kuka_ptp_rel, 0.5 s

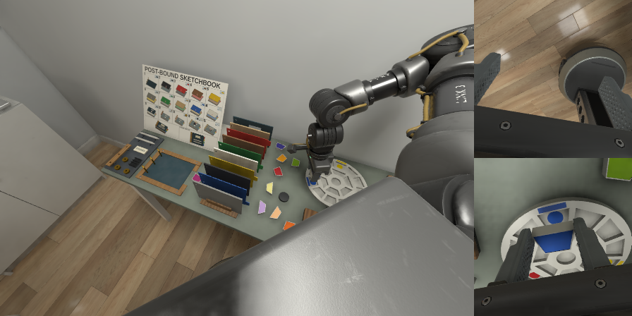R joints 107 62 -136 134 -72 -14 -86, 315 -436 80, -8 -16 -98, 90 -44 0, 45. L joints -29 137 21 111 -59 31 141, 455 438 310, 0 0 -100, 0 -100 0, 110. Torso joints 691. Base. Head -25 53. Camera 116 -33 639, 55 -25 -80, -42 -91 0

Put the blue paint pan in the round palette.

R: PTP_REL {A1 -6.18, A2 2.33, A3 3.76, A4 -2.28, A5 -0.02, A6 -3.06, A7 -3.33}
R: GRIP(41.0)
L: PTP_REL {A1 0.15, A2 -0.08, A3 0.32, A4 0.22, A5 -0.35, A6 -0.01, A7 0.14}
